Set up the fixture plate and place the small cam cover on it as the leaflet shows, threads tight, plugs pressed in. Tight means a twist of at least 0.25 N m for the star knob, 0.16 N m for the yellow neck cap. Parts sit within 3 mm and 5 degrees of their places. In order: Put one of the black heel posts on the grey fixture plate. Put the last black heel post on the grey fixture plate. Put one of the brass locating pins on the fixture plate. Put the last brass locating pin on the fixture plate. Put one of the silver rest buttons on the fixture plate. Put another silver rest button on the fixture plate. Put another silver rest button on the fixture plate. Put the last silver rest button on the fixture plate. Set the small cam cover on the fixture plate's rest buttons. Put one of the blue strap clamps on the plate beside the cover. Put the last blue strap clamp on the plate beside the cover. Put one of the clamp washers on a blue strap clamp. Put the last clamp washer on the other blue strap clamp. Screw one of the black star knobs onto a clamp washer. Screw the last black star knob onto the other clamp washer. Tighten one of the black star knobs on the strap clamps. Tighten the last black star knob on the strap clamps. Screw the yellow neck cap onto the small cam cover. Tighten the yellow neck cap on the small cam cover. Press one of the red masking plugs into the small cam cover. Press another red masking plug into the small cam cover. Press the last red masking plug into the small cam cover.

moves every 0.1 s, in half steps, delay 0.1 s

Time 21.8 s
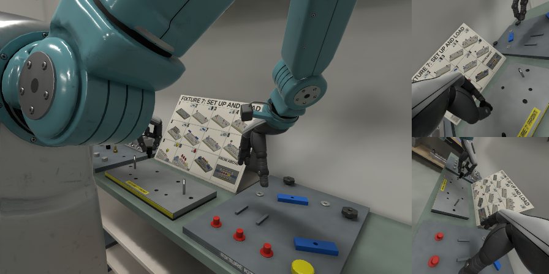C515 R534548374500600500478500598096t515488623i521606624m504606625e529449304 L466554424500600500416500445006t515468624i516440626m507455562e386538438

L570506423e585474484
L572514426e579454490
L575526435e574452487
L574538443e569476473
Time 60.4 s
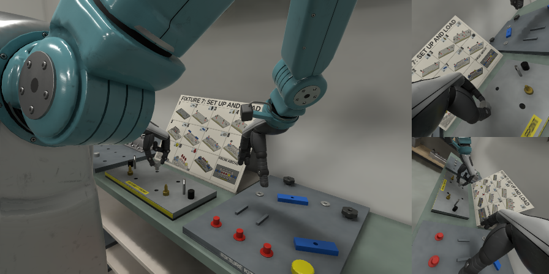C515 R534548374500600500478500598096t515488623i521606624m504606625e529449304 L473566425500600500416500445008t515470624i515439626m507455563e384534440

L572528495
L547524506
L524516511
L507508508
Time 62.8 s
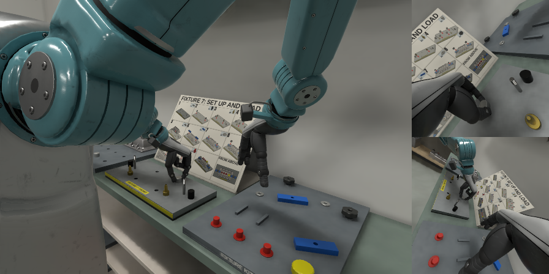C515 R534548374500600500478500598096t515488623i521606624m504606625e529449304 L487577425500600500416500445008t517470624i516438626m507455562e397539435

hold
Lt500494498i501506498
L500500500500498500500t501500500i500501500
L500500500500496500500t501501500i500499500
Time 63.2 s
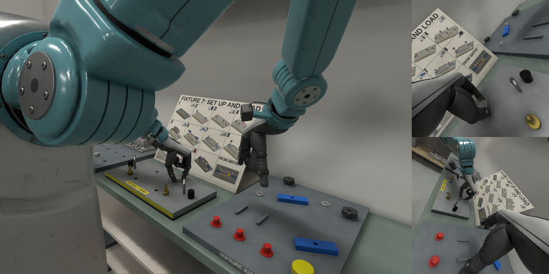C515 R534548374500600500478500598096t515488623i521606624m504606625e529449304 L487577425500600500416500445008t516470624i516438626m507455562e397539435

Lt501501500i500499500
Lt500502500i500498500
Lt500502500i500497500
L500494500t500507500i500492500m500501504
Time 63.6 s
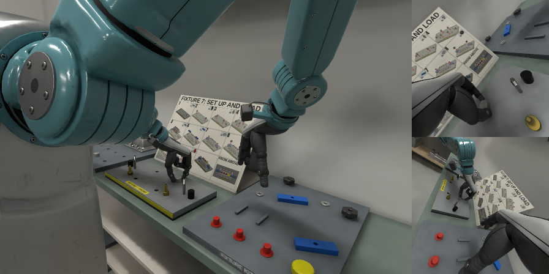C515 R534548374500600500478500598096t515488623i521606624m504606625e529449304 L487577425500600500417500444012t517472624i516436626m507455562e397539435

L500484500t499505500m500501506
L489470507i500496500m500500506
L467460520m499500506
L441460535m499501505
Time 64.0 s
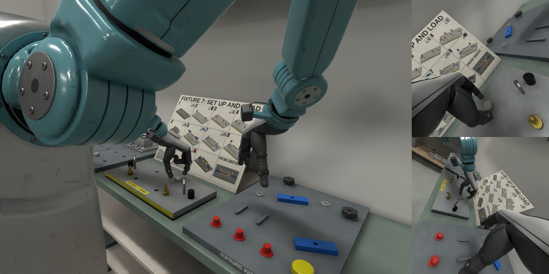C515 R534548374500600500478500598096t515488623i521606624m504606625e529449304 L485573426500600500417500444020t516477624i516429626m507455569e397538436

L420466546m500500502
L407476553m500500502e401478524
L404484555m500500502
L404488558
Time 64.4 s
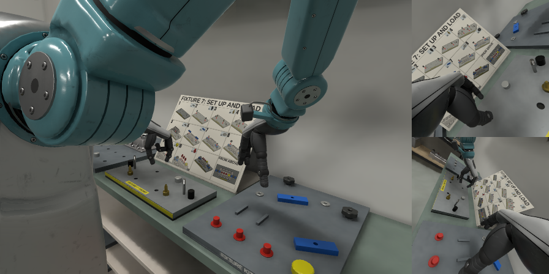C515 R534548374500600500478500598096t515488623i521606624m504606625e529449304 L468566436501600500417501444020t516478624i516429626m506456573e380534441

L405492556499502502500
L404494555
L403496557
L403500557500500500500
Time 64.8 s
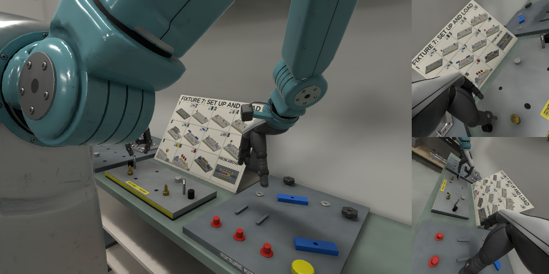C515 R534548374500600500478500598096t515488623i521606624m504606625e529449304 L447564449500600500417500444020t516478624i516429626m506456574e357529441

L404502555e405462468
L404504555
L403506557
L403510557
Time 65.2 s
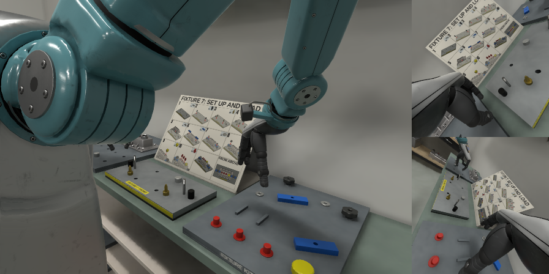C515 R534548374500600500478500598096t515488623i521606624m504606625e530449304 L426565461500600500417500445020t516478624i516429626m506456574e336522434

L404512558
L409518554500502500500
L415524551
L433526540
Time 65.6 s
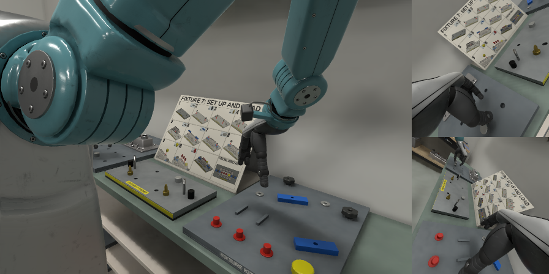C515 R534548374500600500478500598096t515488623i521606624m504606625e530449304 L404569474501600500416500445020t516478624i516429626m506456574e322514424

L458528524
L480522511
hold
hold
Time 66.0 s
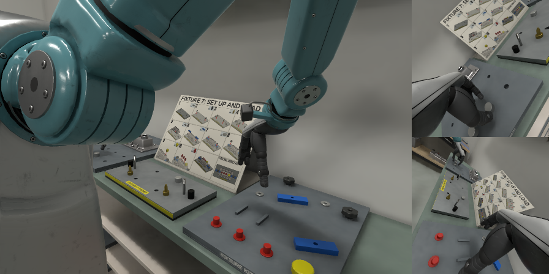C515 R534548374500600500478500598096t515488623i521606624m504606625e530449304 L398573478501600500416500445020t516478624i516429626m506456574e320514423

hold
hold
L500502500
hold
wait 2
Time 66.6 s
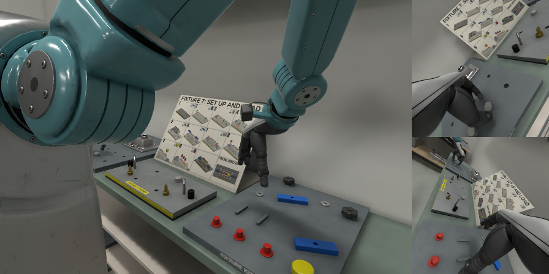C515 R534548374500600500478500598096t515488623i521606624m504606625e530449304 L398573478500600500416500445020t516478624i516429626m506456574e320514423

L503508499
L503518499
L503524499
L500522500
L500512500
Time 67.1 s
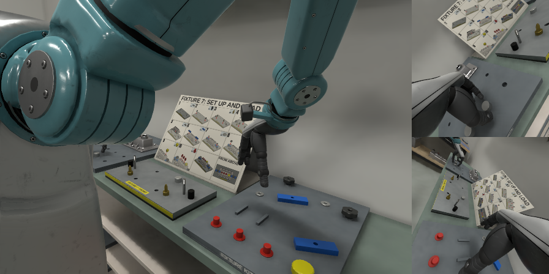C515 R534548374500600500478500598096t515488623i521606624m504606625e530449304 L398577478500600500416500445020t516478624i516429626m506456574e321515423

L500504500
hold
hold
Lt499495500i499506500
hold
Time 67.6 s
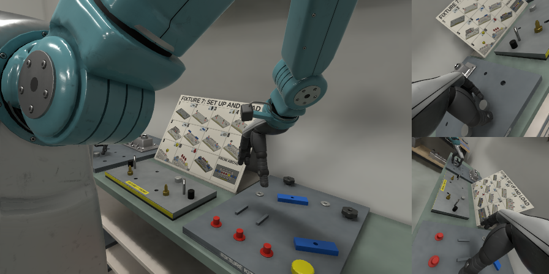C515 R534548374500600500478500598096t515488623i521606624m504606625e530449304 L398578478500600500416500445020t516478624i516429626m506456574e321516423

Lt500495500i500507499
Lt500496500i501507500
Lt500496500i501506500
Lt500496500i500500499
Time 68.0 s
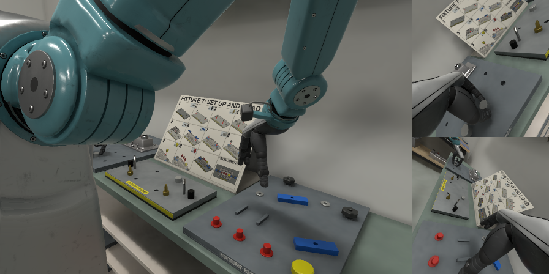C515 R534548374500600500478500598096t515488623i521606624m504606625e530449304 L398578478500600500416500445010t515471624i515437626m506456574e321516423

Lt500499500i500504499
Lt500495499i501509498m500500499
Lt501490497i502514497m500500497
Lt501487496i502515495
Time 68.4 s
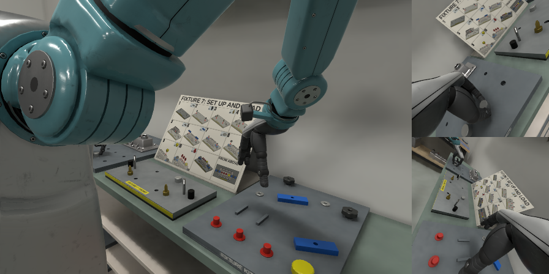C515 R534548374500600500478500598096t515488623i521606624m504606625e530449304 L398578478500600500416500445008t515470624i516438626m506456573e321516423

L500492500m500500497
L500476500m500500497
L508460491m500500497
L526452476m500500497
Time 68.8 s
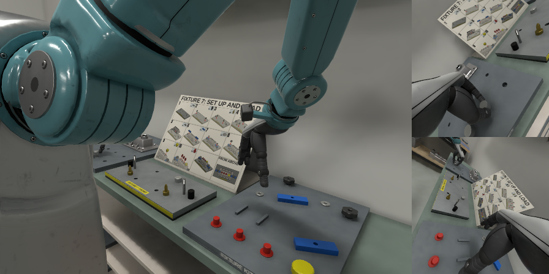C515 R534548374500600500478500598096t515488623i521606624m504606625e530449304 L398575478500600500416500445008t515470624i515439625m506456569e321515423

L547454458
L566462441i502513496m500500497
L577472431
L580478429m500500497e536518530
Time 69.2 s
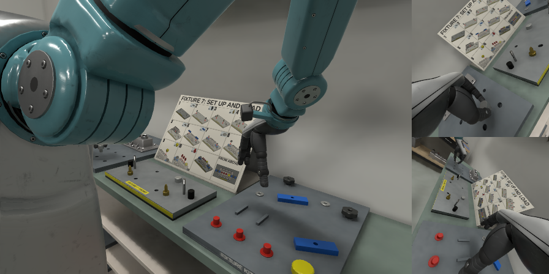C515 R534548374500600500478500598096t515488623i521606624m504606625e530449304 L410566467500600500416500445008t515470624i515439625m506456566e322515424

L581484427e545520535
L582490425m500499498
L582494425
L581494427
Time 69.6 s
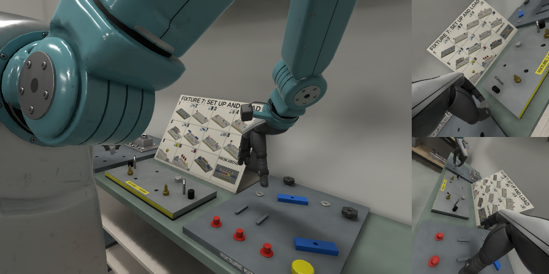C515 R534548374500600500478500598096t515488623i521606624m504606625e529449304 L427563451500600500416500445008t515470624i515439626m506455563e332520432

L581496427
L582500425
L582504425
L582506425e615528518
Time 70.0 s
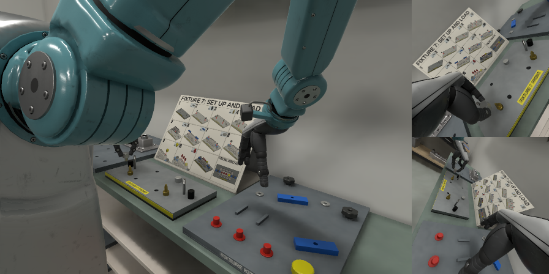C515 R534548374500600500478500598096t515488623i521606624m504606625e529449304 L445563435500600500416500445008t515470624i515439626m506455563e351528439

L581508427
L581510427
L578516429
L572524435
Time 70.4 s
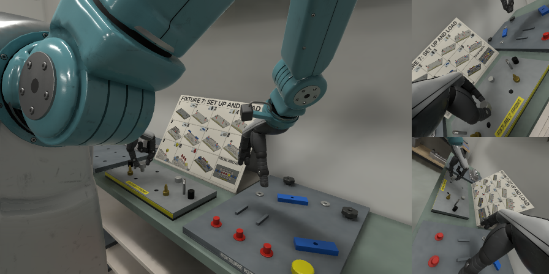C515 R534548374500600500478500598096t515488623i521606624m504606625e529449304 L462565419500600500416500445008t515470624i515439626m506455563e376535441

L557528450
L534528469
L513520485
L503510495
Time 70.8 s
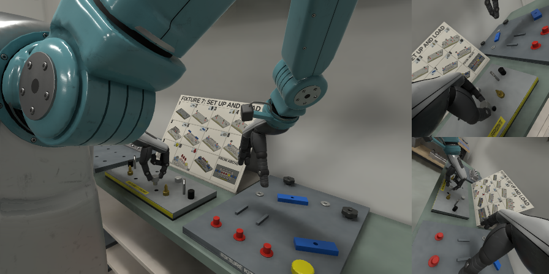C515 R534548374500600500478500598096t515488623i521606624m504606625e529449304 L473571410500600500416500445008t515470624i515439626m506455563e392540436

hold
L500500500
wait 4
L502502501e501494503
L502506501
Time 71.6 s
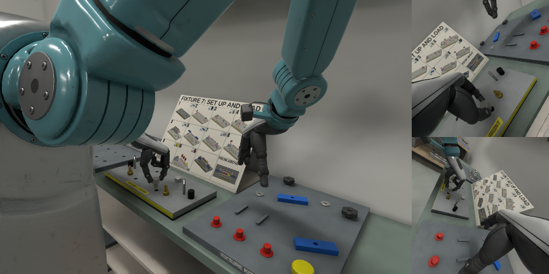C515 R534548374500600500478500598096t515488623i521606624m504606625e529449304 L473571409500600500416500445008t515470624i515439626m506455563e392540436

L502510501
L502512501
L500510500
L500510500
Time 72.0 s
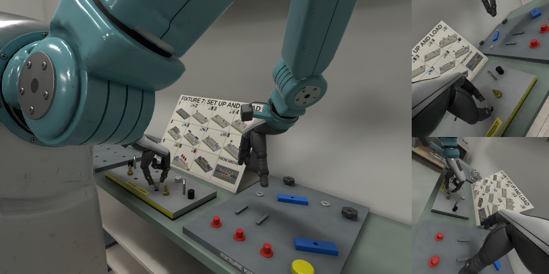C515 R534548374500600500478500598096t515488623i521606624m504606625e529449304 L473573410500600500416500445008t515470624i515439626m506455563e392541436

L500510500
L500512500
L500512500
L500510500
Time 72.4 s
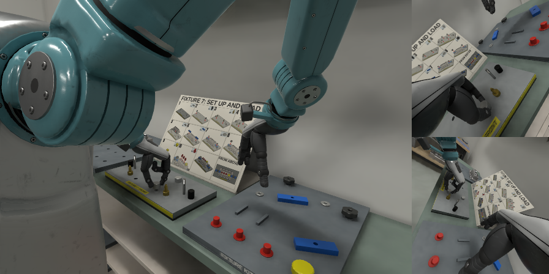C515 R534548374500600500478500598096t515488623i521606624m504606625e529449304 L473575410500600500416500445008t515470624i515439626m506455563e391542435

L500508500
hold
hold
hold
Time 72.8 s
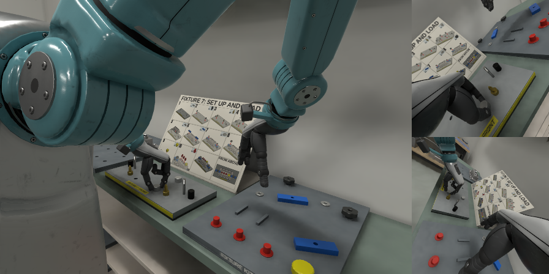C515 R534548374500600500478500598096t515488623i521606624m504606625e529449304 L473577410500600500416500445008t515470624i515439626m506455563e391543435

L500500500500498500500t500493498i501507498
L500500500500496500500t500499500i500501500
Lt500501500i500499500
Lt500501500i500499500
Lt500502500i500498500
L500498500t501502500i500497500
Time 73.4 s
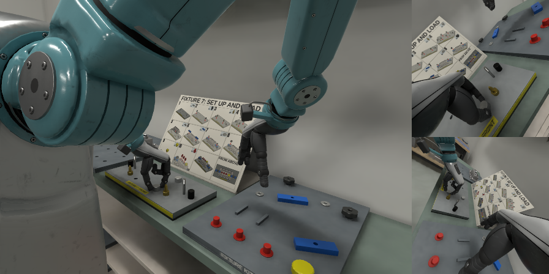C515 R534548374500600500478500598096t515488623i521606624m504606625e529449304 L473577410500600500417500444012t515473624i515437626m506455563e391543435

L500490500t501507500i500491500m500500502
L496478502t500505500m500501506
L482466515t500503500i500495500m500501504
L466460531m500500506
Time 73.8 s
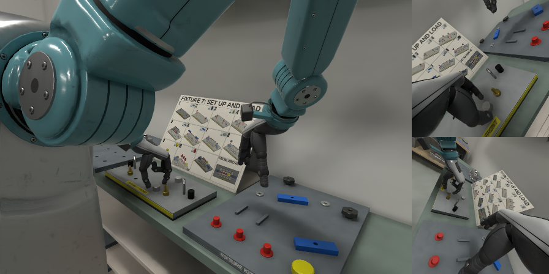C515 R534548374500600500478500598096t515488623i521606624m504606625e529449304 L472574410500600500417500444021t515478624i515429626m506456567e391542435

L446466550m500500505
L430474561m500501505e410468524
L423480569
L423486569
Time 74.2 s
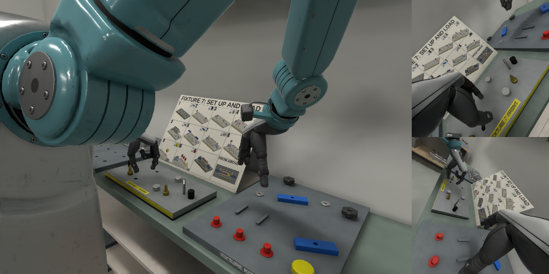C515 R534548374500600500478500598096t515488623i521606624m504606625e529449304 L458567423501600500417501444021t515478624i515428626m507457573e372535441

L423492569m500500501
L423492569
L422494571
L422496568
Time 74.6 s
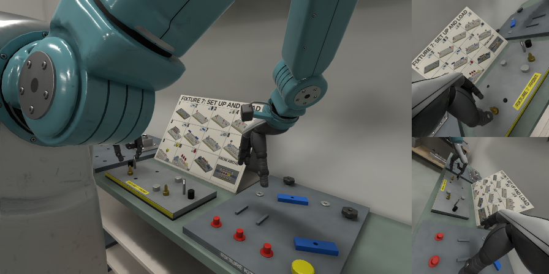C515 R534548374500600500478500598096t515488623i521606624m504606625e530449304 L443565437501600500417501444021t515478624i515428626m507457574e355530440

L422498568500502500500
L422498571
L422500571
L422500571
